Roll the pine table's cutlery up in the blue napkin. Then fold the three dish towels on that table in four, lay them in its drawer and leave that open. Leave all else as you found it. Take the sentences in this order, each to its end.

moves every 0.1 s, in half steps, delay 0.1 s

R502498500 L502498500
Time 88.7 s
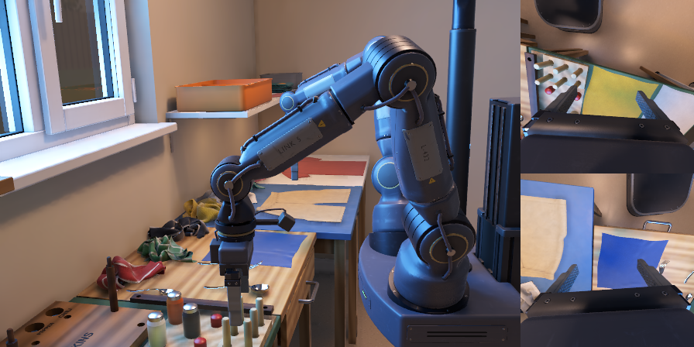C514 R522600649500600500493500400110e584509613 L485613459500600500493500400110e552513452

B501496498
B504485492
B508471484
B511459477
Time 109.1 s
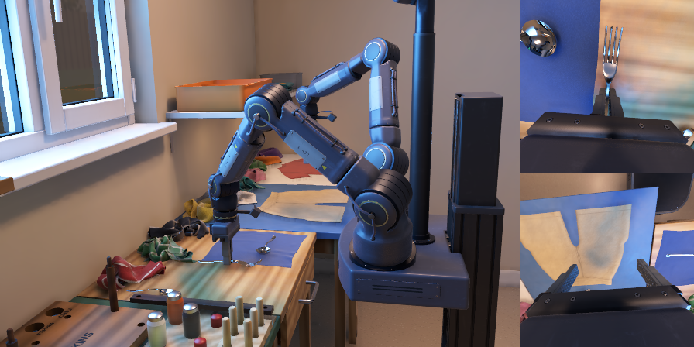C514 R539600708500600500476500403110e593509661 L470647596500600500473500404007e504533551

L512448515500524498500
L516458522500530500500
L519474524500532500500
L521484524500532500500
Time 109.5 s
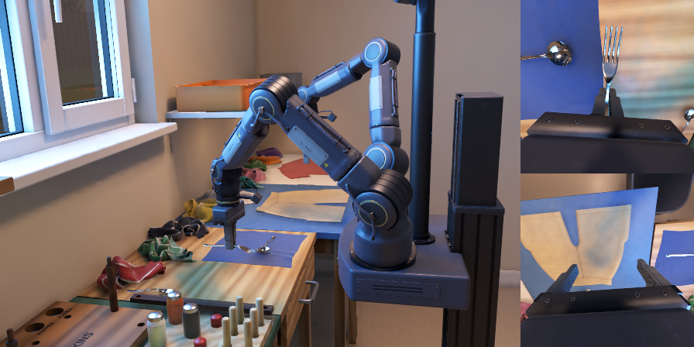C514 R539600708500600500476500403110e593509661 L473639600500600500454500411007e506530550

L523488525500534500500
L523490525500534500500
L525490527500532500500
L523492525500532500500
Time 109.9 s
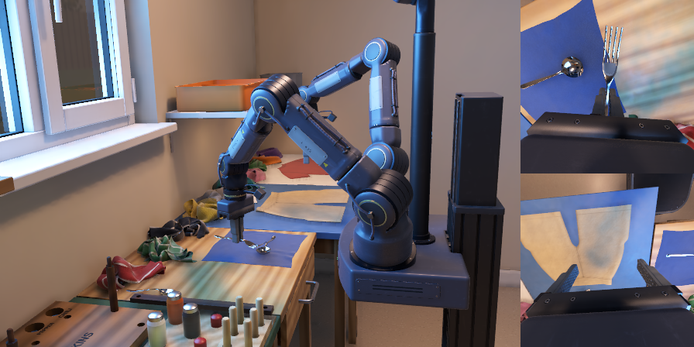C514 R539600708500600500476500403110e593509661 L478637606500600499433500426007e507530552

L523494525500534500500
L523496525500532500500
L523496525502532500500
L523496525502534498500
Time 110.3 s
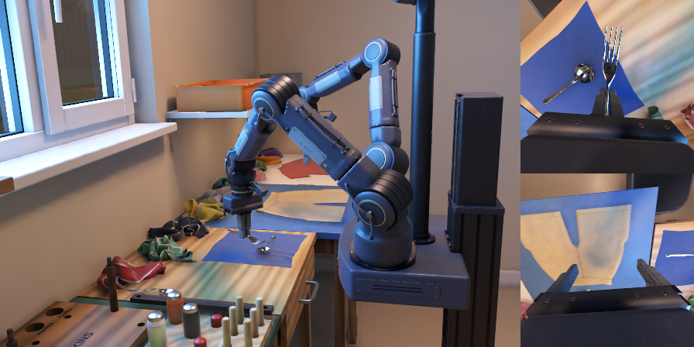C514 R539600708500600500476500403110e593509661 L483636612500600500416500445007e507530554

L523498525500534498500
L521500524500532500500
L521500524500532500500
L522500522500532500500
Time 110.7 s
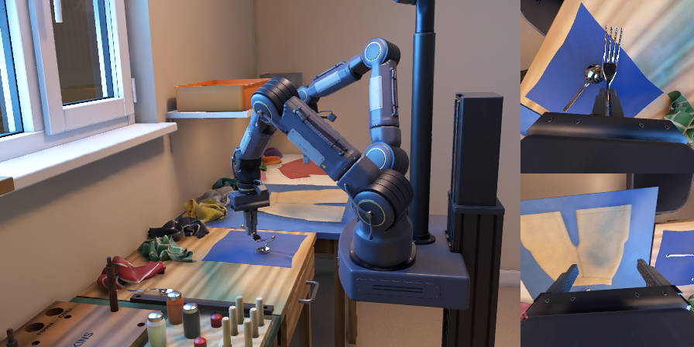C514 R539600708500600500476500403110e593509661 L488636618501600499405500468007e507532557

L523502525500534500500
L521504524502534500500
L521506524502532500500
L522508522500532500500
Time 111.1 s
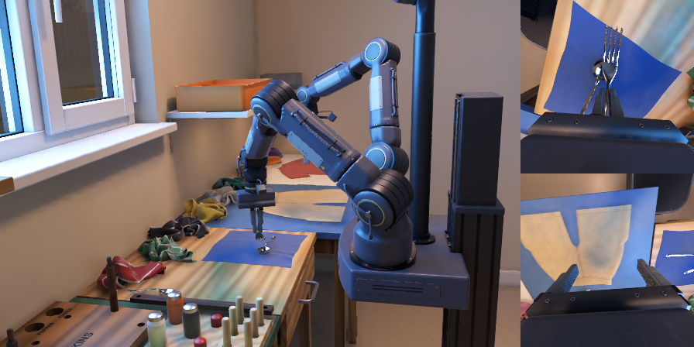C514 R539600708500600500476500403110e593509660 L492637624500600500400500493007e506534561

L520508522500532500500
L520512522500534500500e490522515
L518518522500532500500
L512526515502524500500
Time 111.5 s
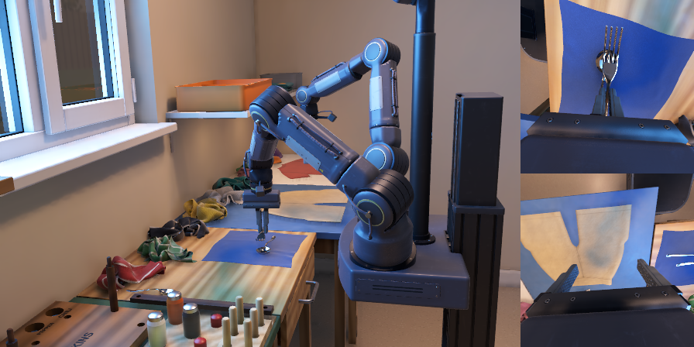C514 R539600708500600500476500403110e593509660 L496640629501600499402501517007e505538564

L509528509502516500500
L506518501
L502504498
L502498498500500500500
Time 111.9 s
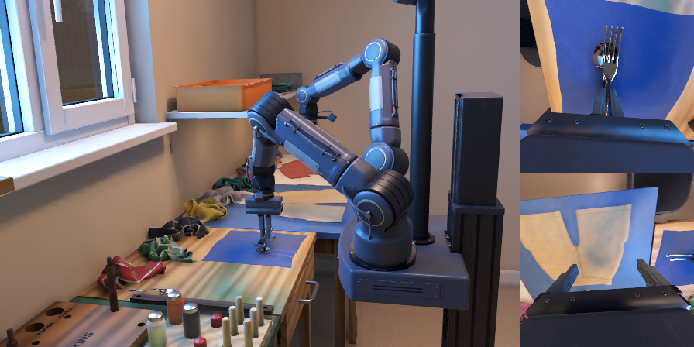C514 R539600708500600500476500403110e593509660 L497644630500600500403500525007e504541566

hold
hold
L500502498
L500504498
L500504498
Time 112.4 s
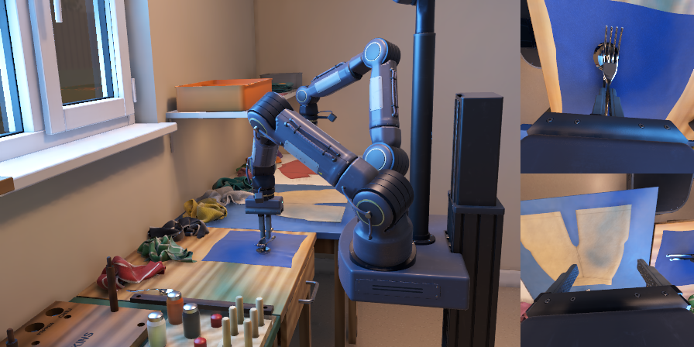C514 R539600708500600500476500403110e593509660 L497645630501600500403501525007e504541567

L500506498
L500508498
L500508498500500502500
L500506498
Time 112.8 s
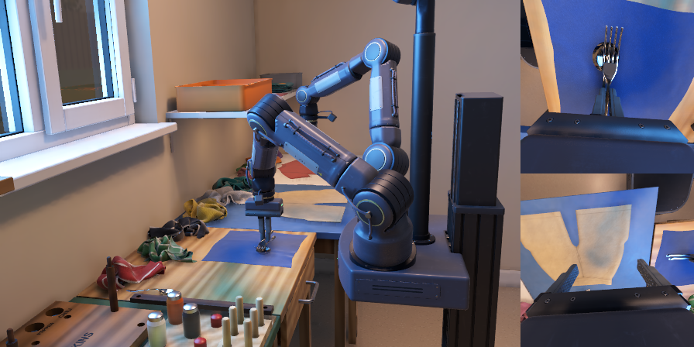C514 R539600708500600500476500403110e593509660 L497647630500600500403500525007e504542567

L502506498
L500508496
L500498498
hold
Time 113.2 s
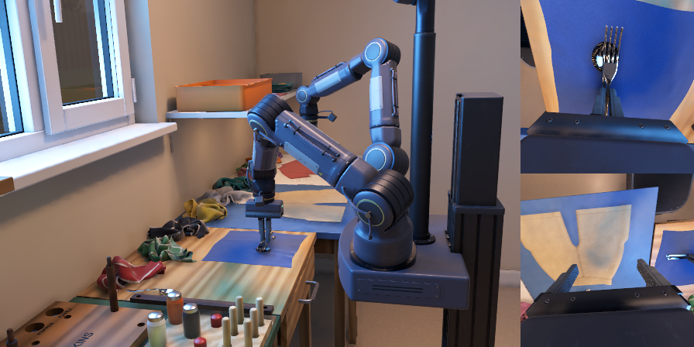C514 R539600708500600500476500403110e593509660 L497647630500600500403500525007e504542568

L502498498
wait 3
L500500496500500500513
hold
hold
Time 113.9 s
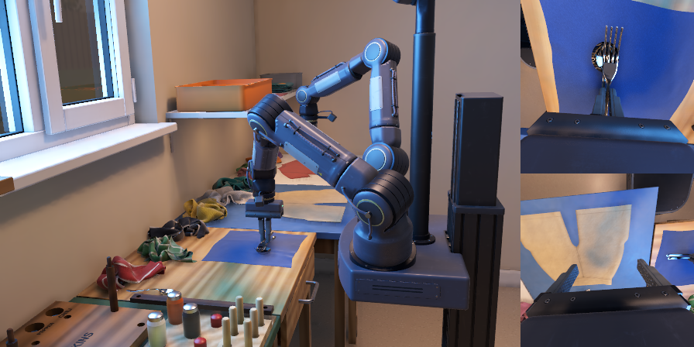C514 R539600708500600500476500403110e593509660 L497647630500600499403500525007e504542568

hold
hold
hold
hold
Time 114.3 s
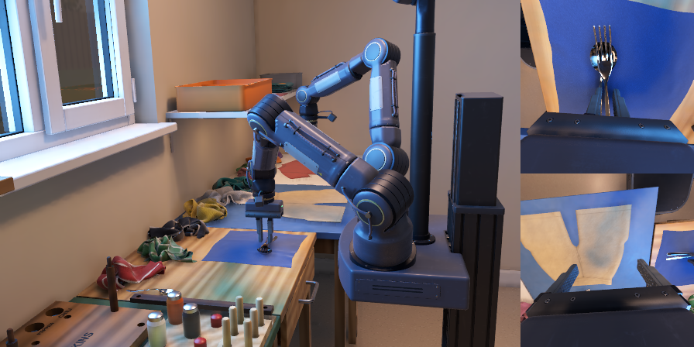C514 R539600708500600500476500403110e593509660 L497647630500600499403500525020e504542568

hold
L502480498
L500460496502498500500
L491444487502490500500
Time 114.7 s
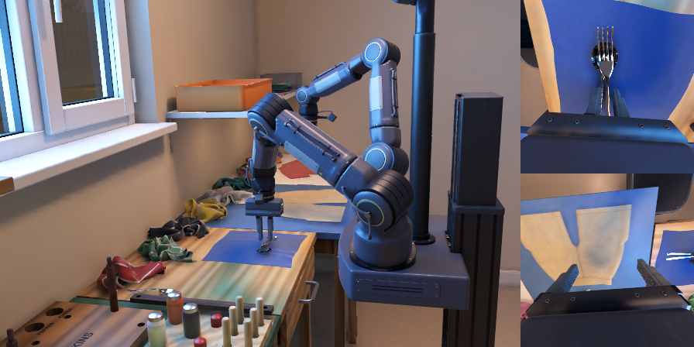C514 R539600708500600500476500403110e593509660 L497643630500600500403500524020e504540566

L481442472500480500500
L466452458500472500500
L458468447500468500500
L454480441500468500500
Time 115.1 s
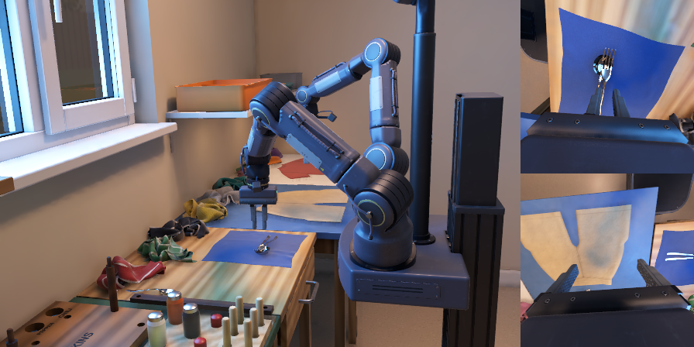C514 R539600708500600500476500403110e593509660 L490633622500600500400500505020e506533557

L454486443500468500500
L452486442500468500500
L452488440500468500500
L452492440500468500500
